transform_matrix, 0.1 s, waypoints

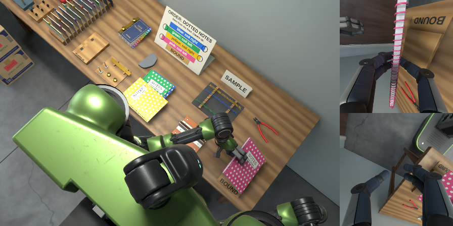R 348 -426 162, 0 0 -100, -56 83 0, 30, tips 0 -24 145, 12 23 147, -12 23 146. L 383 -132 132, -2 -82 -57, -3 57 -82, 2, tips 0 10 145, 12 -9 146, -12 -9 146. Base. Camera 20 -57 1336, 26 23 -94, 65 -76 -1
right matrix: -0.827 -0.563 0.003 0.348 -0.563 0.827 0.003 -0.426 -0.004 0.001 -1.000 0.162; gripper: 0.030; thumb: 0.000 -0.024 0.145; index: 0.012 0.023 0.147; middle: -0.012 0.023 0.146
left matrix: -0.999 -0.033 -0.024 0.383 0.001 0.569 -0.823 -0.132 0.041 -0.822 -0.568 0.132; gripper: 0.002; thumb: 0.000 0.010 0.145; index: 0.012 -0.009 0.146; middle: -0.012 -0.009 0.146
base: 0.000 0.000 0.000

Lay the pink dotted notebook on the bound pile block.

right matrix: -0.826 -0.564 0.001 0.349 -0.564 0.826 0.001 -0.425 -0.002 0.000 -1.000 0.162; index: 0.012 0.024 0.147; middle: -0.012 0.024 0.146
left matrix: -0.998 0.035 -0.049 0.370 0.060 0.609 -0.791 -0.137 0.002 -0.792 -0.610 0.129; gripper: 0.000; thumb: 0.000 -0.011 0.134; index: 0.012 0.008 0.138; middle: -0.012 0.008 0.138
base: 0.000 0.001 0.000
